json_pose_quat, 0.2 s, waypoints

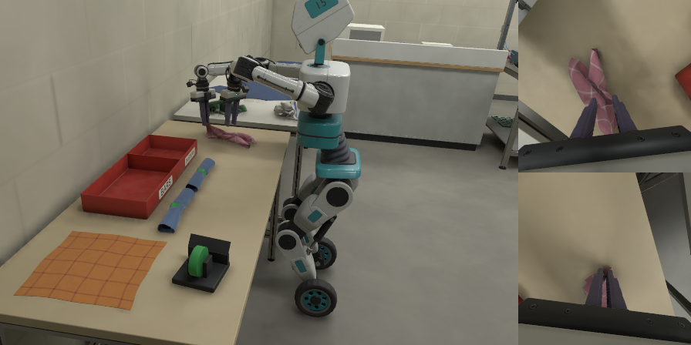R 608 -120 51, -12 8 -99, -54 -84 0, 9. L 459 -21 100, 8 -5 -100, 55 84 0, 34. Base. Camera 43 1951 770, 12 -90 -42, -99 -16 5
{"right": {"position": [0.608, -0.120, 0.051], "rotation": [0.021, -0.957, 0.283, 0.066], "gripper": 0.009}, "left": {"position": [0.459, -0.021, 0.100], "rotation": [0.046, 0.284, 0.958, -0.013], "gripper": 0.034}, "base": [0.000, 0.000, 0.000]}

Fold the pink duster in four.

{"right": {"gripper": 0.007}, "left": {"position": [0.426, -0.001, 0.105], "rotation": [0.043, 0.284, 0.958, -0.013]}}
